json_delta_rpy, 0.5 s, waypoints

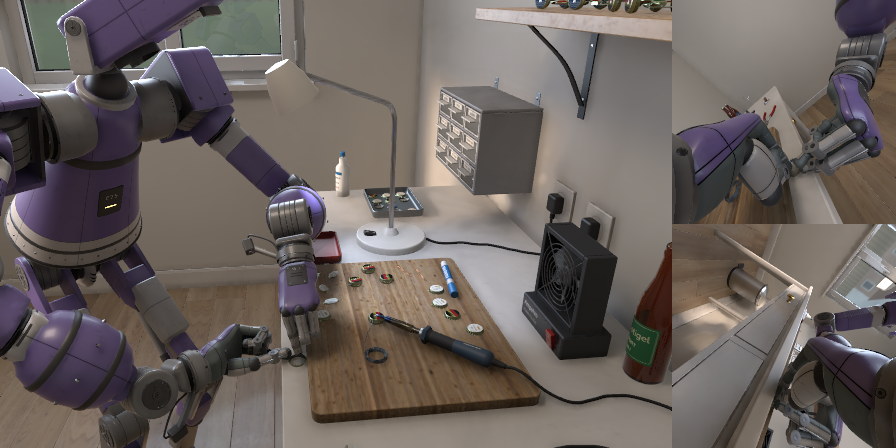R 521 6 770, 71 70 -6, -70 71 1, 0, tips 10 43 123, 20 46 124, 6 44 67, -10 42 59. L 544 19 783, 21 -8 -97, -69 70 -20, 0, tips 21 -44 80, 17 -48 124, 7 -44 75, -10 -40 66. Camera 1049 -498 1316, -58 71 -40, 78 63 -1

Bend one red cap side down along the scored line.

{"right": {"position": {"x": -6.1, "y": -5.8, "z": -2.5}, "rotation": {"roll": -0.2, "pitch": 0.2, "yaw": 0.0}, "thumb": {"thumb_x": 5.2, "thumb_y": 3.3, "thumb_z": -0.5}, "index": {"index_x": -2.4, "index_y": -0.3, "index_z": -0.5}, "middle": {"middle_x": 0.0, "middle_y": 0.1, "middle_z": -0.6}, "ring": {"ring_x": 0.0, "ring_y": 0.2, "ring_z": 0.5}}, "left": {"position": {"x": 0.1, "y": 0.1, "z": -0.3}, "thumb": {"thumb_x": 0.0, "thumb_y": -0.1, "thumb_z": 0.0}, "index": {"index_x": -0.2, "index_y": -0.3, "index_z": 0.4}, "middle": {"middle_x": 0.0, "middle_y": 0.0, "middle_z": -0.1}, "ring": {"ring_x": 0.0, "ring_y": 0.0, "ring_z": -0.1}}}
